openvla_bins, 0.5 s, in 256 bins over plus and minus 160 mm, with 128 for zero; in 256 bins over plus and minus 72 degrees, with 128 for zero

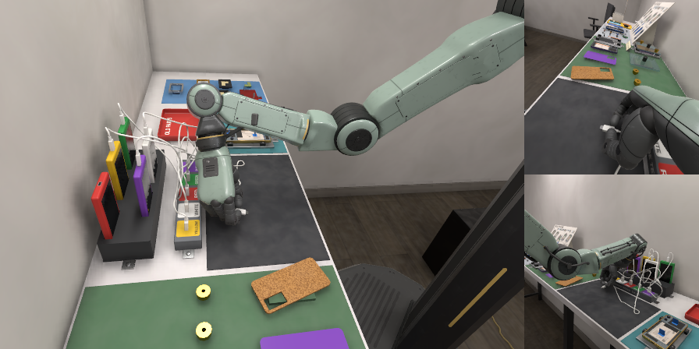R -56 89 711, 25 68 69, -8 73 -68, 0, tips 23 42 129, 24 69 131, 8 53 80, -14 50 71. Base. Camera 532, 9 -79 -61

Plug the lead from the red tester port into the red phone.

136 140 102 121 148 141 1 128 130 127 129 127 127 128 128 127 128 129 127 128 128 128
